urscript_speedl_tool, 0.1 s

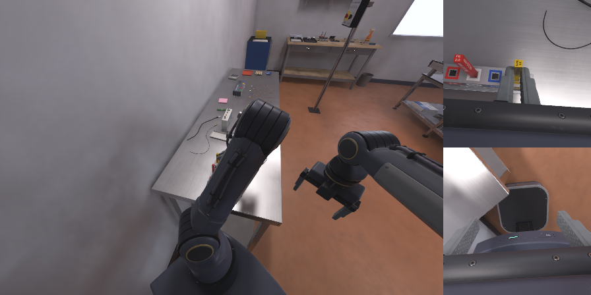R 285 431 205, 0 100 0, 66 0 -75, 110. L -10 566 502, -70 69 18, 26 0 97, 9. Base. Camera 1557, 0 71 71, 100 0 0

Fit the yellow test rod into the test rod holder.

speedl(in_tool([0.000, 0.000, 0.000, 0.00, 0.00, 0.00]), a=5) # right
rq_move(0) # right
speedl(in_tool([0.000, 0.000, 0.000, 0.00, 0.00, 0.00]), a=5) # left
rq_move(194) # left
set_base([0.000, 0.000, 0.00])
